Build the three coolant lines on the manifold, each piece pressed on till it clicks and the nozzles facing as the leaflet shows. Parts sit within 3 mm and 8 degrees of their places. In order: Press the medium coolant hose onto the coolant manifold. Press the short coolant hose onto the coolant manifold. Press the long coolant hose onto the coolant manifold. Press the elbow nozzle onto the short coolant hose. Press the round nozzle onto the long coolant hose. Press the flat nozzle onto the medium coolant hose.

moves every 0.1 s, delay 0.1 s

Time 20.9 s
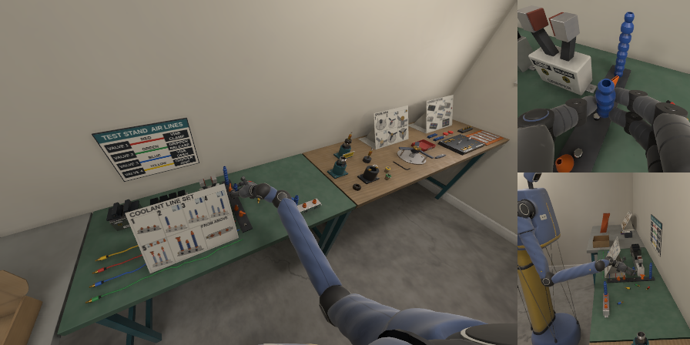C542 R470693436441555559572502570016t500480676i515519677m485518677e570689288

R550483491500502501500
R550485491500502501500
R549486490
R550486490500501500500
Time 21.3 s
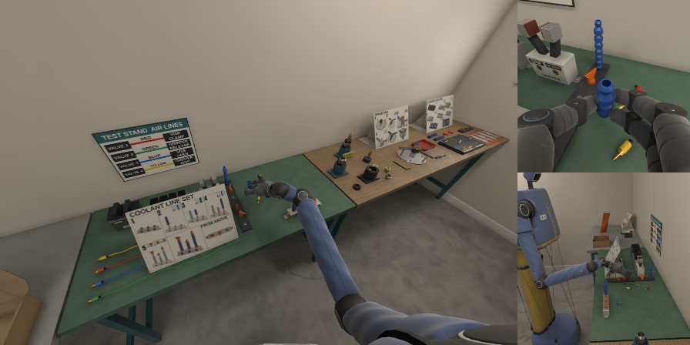C542 R492686432442554561574504567016t500480676i515519677m485518677e582688283

R550485491500502499500
R550486491500502499500
R551486491
R551486490499501500500
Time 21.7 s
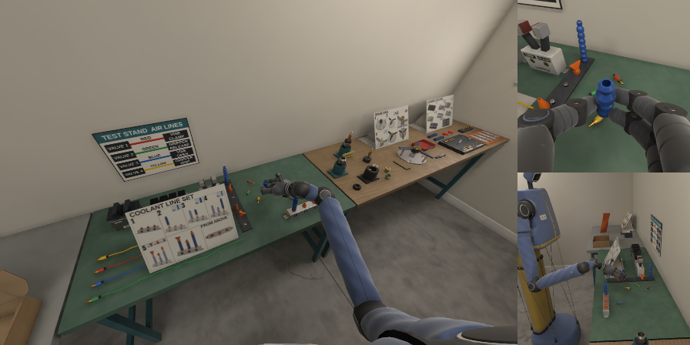C542 R515680428444554563576503565016t500480676i515519677m485518677e596686279

R551488490499502499500
R551489490
R551489490500501499500
R551492488499501499500
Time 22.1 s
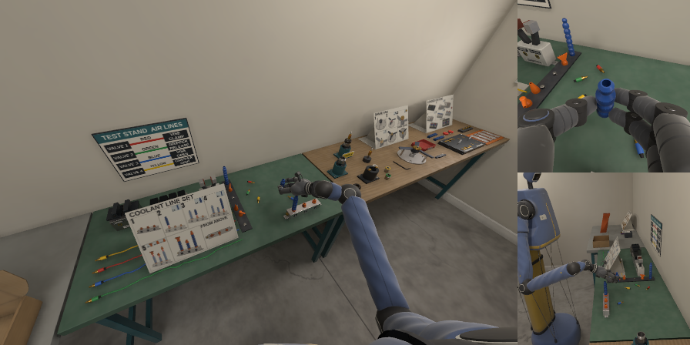C542 R538675424446555564578502563016t500480676i515519677m485518677e611681274

R550498487498501499500
R544510486498500498500
R535522485497500497500
R522525488497500497500
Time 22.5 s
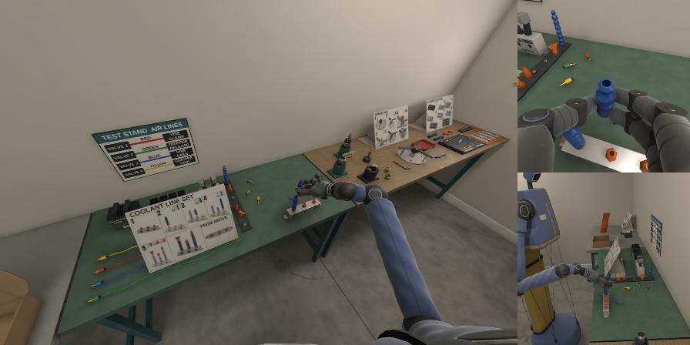C542 R559678419448558563578502562016t500480676i515519677m485518677e623677266

R511522493498500498500
R504513496
hold
R499498499500500499500
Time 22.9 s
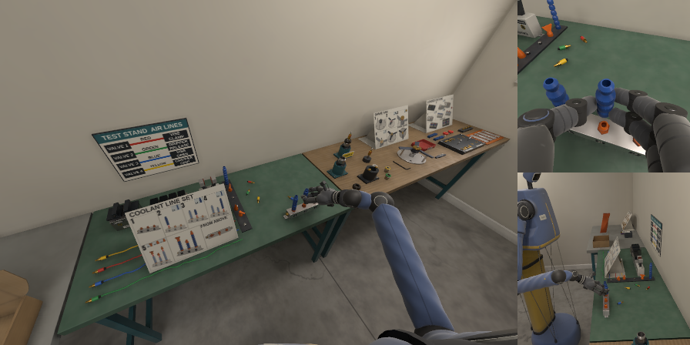C542 R564687416449560562578502562016t500480676i515519677m485518677e624677263

hold
R499500499
R501509497499499500500
R503517495
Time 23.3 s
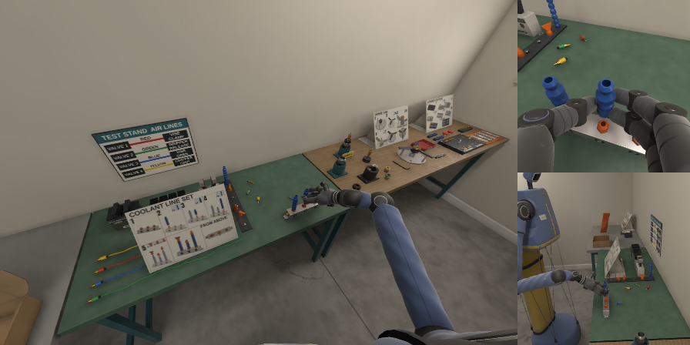C542 R564687416450561561578502562016t500480676i515519677m485518677e625677263

R503516495500499499500
R501513496
R500511497
R499510498
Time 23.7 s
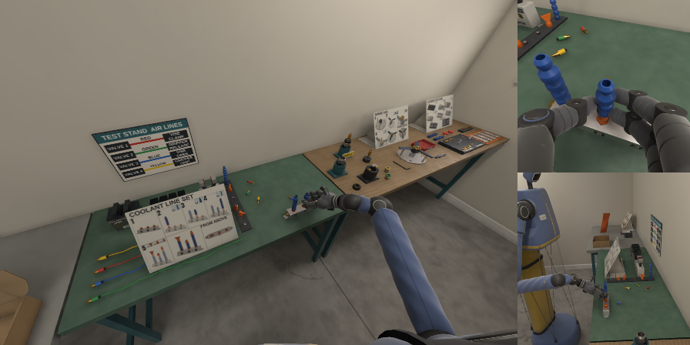C542 R565695415449562560577502563016t500480676i515519677m485518677e624678260

R499509499
R499510499
R499510499
R500509499
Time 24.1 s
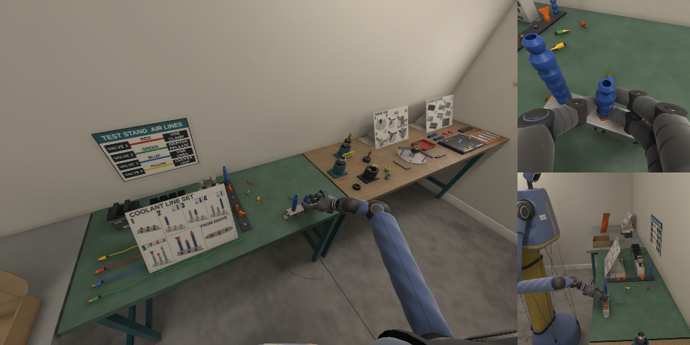C542 R565699415449561560577502563015t500480676i515519677m485518677e622679258

hold
R499508499
hold
hold
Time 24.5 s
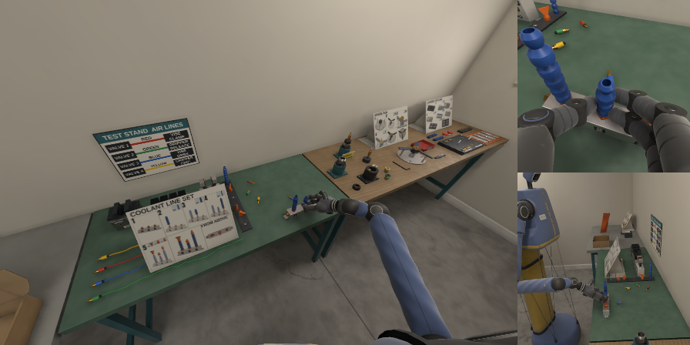C542 R566700416449561561577502564015t500480676i515518677m485517676e623680259

R499501499
R499496499
R499496499
hold
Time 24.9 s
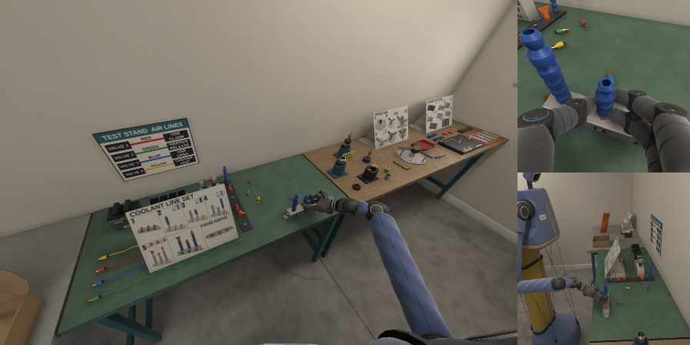C542 R565700415449562560577502563015t500480676i515518677m485517676e623679259

hold
R500498499t500509497i500493498m500494498
R500499499t500499500i500499500m500499500
Rt500499500i500501500m500501500
Rt500498500i500503500m500503500
Rt500497500i500504500m500504500
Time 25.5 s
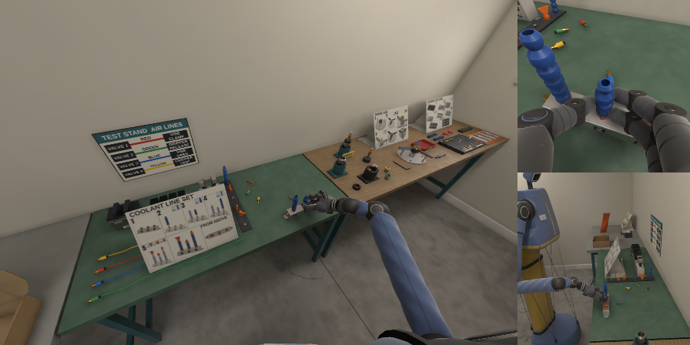C542 R565700415449562560577502563019t500477676i515519678m485518677e623679258

Rt500495500i500506500m500506501
Rt500495500i500505500m500506501
Rt500497500i500504500
R500497497t500496500i500505500m500505500
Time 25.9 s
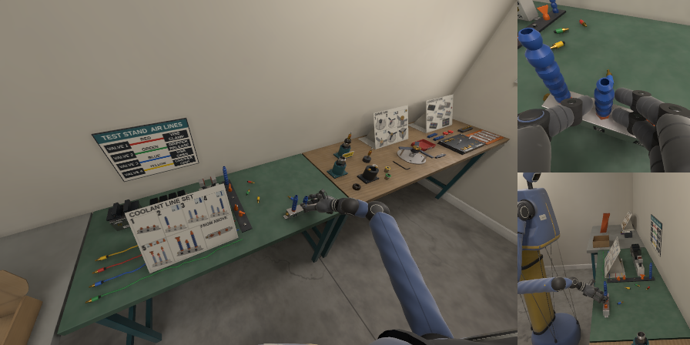C542 R565700415449562560577502563030t500472676i515525678m485524677e622679258

R505491491m500504500
R510485485
R512482483
R510480486
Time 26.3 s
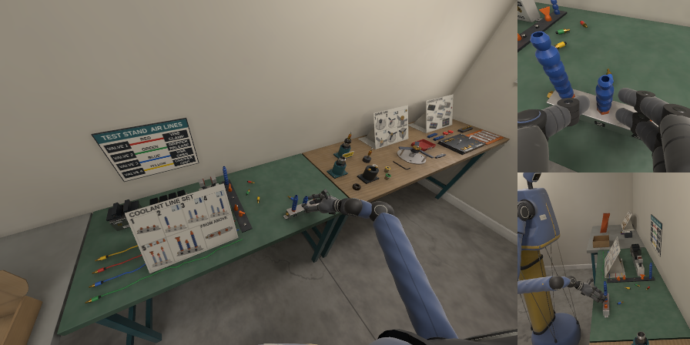C542 R569696410449562560578502563037t500469676i515529678m485529678e627677254

R501477497500499500500
R491474509501498500500e502496520
R481471521502498500500
R474471529502498500500
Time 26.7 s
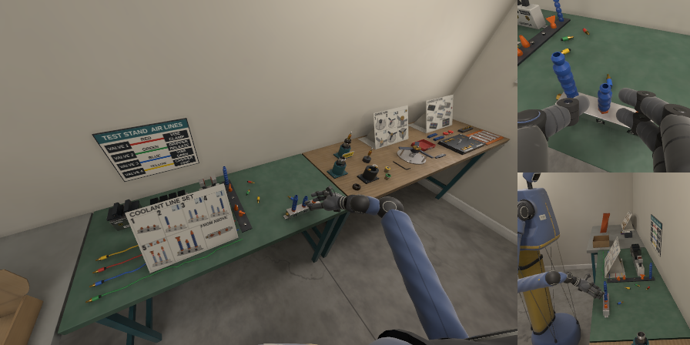C542 R568686411448561560577501564038t500469676i515529678m485529678e627676262

R469474531502498500500
R465480528502497500500
R460486524502497500500
R456490522
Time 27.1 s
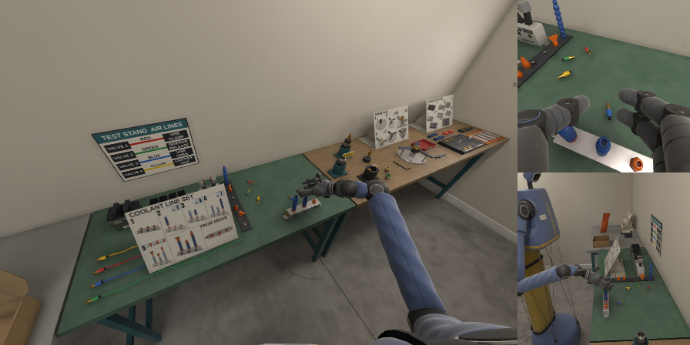C542 R554676424446559560574499567038t500469676i515529678m485529678e621675279

R455494520501498500500
R453497518501497500500
R453500517501497500500
R453502516
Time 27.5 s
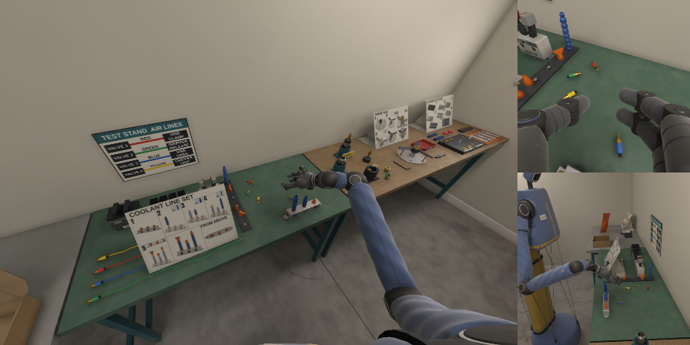C542 R534674434444558559571498570038t500469676i515529678m485529678e610676292

R453504514500498499500
R452504514e467503520
R452505514501498500500e466503518
R452505513501497500500
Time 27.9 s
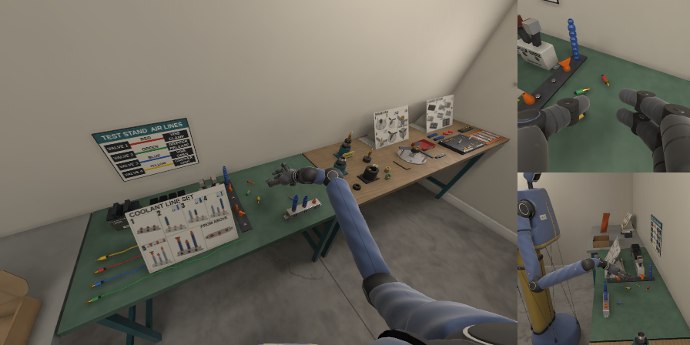C542 R513677441442559557569498572038t500469676i515529678m485529678e596677300

R453505513
R453506513500498500500
R453506513500497500500
R453507514501497501500
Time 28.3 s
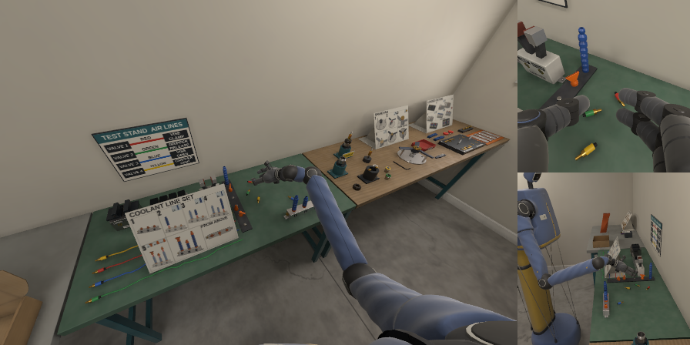C542 R492680448440559554566498575038t500469676i515529678m485529678e582677309

R454508514502498502500
R454510513502497502500
R458514513502497503500
R463519512502497504500
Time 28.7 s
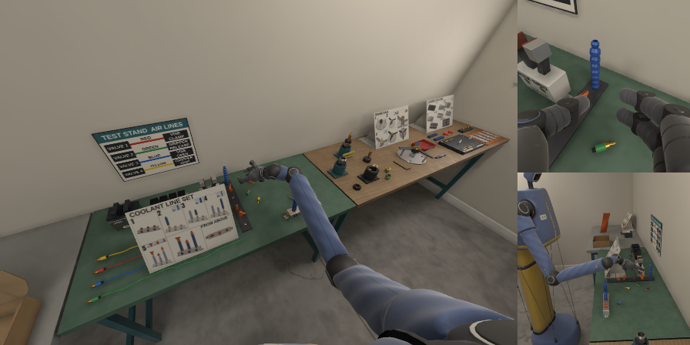C542 R471684454435556551561499579038t500469676i515529678m485529678e570675314

R474520509502498503500
R485516506501499502500
R494509502
R499502499
